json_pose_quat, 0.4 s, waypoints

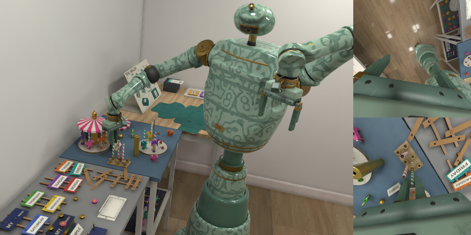R 464 -378 108, 0 0 -100, 97 24 0, 15. L 300 350 502, 0 0 -100, 0 -100 0, 110. Base. Camera 1250 880 948, -62 -66 -42, -76 65 11
{"right": {"position": [0.464, -0.378, 0.108], "rotation": [0.001, -0.618, -0.786, -0.002], "gripper": 0.015}, "left": {"position": [0.300, 0.350, 0.502], "rotation": [0.000, -1.000, 0.000, 0.000], "gripper": 0.110}, "base": [0.000, 0.000, 0.000]}

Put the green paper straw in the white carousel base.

{"right": {"position": [0.464, -0.378, 0.109], "gripper": 0.008}}
